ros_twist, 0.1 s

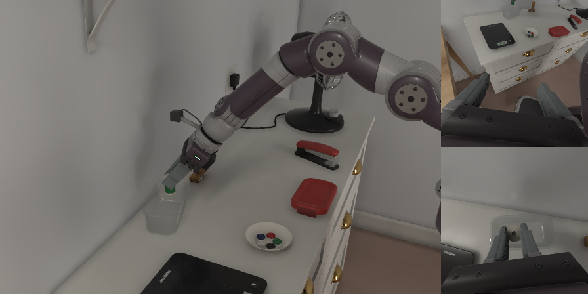R 526 -613 120, 56 -24 -79, -40 -91 0, 26. L 325 31 227, 17 -76 -63, -98 -19 -3, 94. Camera 818 389 733, -34 -82 -45, -93 36 4

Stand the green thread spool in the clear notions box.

right_twist: {linear: {x: -0.010, y: -0.013, z: 0.006}, angular: {x: 0.00, y: 0.00, z: 0.00}}
right_gripper: {position: 0.020}
left_twist: {linear: {x: 0.000, y: 0.000, z: 0.000}, angular: {x: 0.00, y: 0.00, z: 0.00}}
left_gripper: {position: 0.094}
